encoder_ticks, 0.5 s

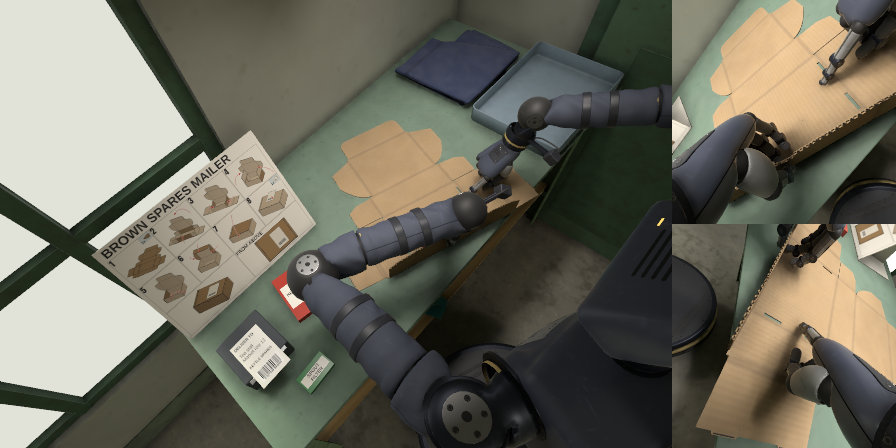R joints 98 52 -110 100 107 -58 -40, 498 -215 807, -4 -25 -97, 15 96 -25, 0, tips 26 84 87, 27 148 92, 5 40 64, -10 38 59, -21 38 54. L joints 86 20 -91 118 63 -94 100, 414 -1 834, -25 -1 -97, -97 -4 25, 10, tips 16 -37 121, 21 -72 126, 3 -52 126, -12 -68 122, -27 -70 110. Torso joints 576. Camera 69 321 1712, 51 -11 -86, -43 -89 -14
3159,2642,797,3190,3263,1392,1592,0,26,84,87,27,148,92,5,40,64,-10,38,59,-21,38,54,3022,2281,1014,3395,2766,981,3184,10,16,-37,121,21,-72,126,3,-52,126,-12,-68,122,-27,-70,110,576

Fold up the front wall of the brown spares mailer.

3161,2633,786,3185,3248,1383,1605,0,26,84,88,26,136,105,6,41,64,-10,38,59,-20,37,55,3018,2281,1012,3390,2768,982,3183,0,18,-64,110,21,-63,122,5,-31,115,-12,-56,122,-27,-57,110,575
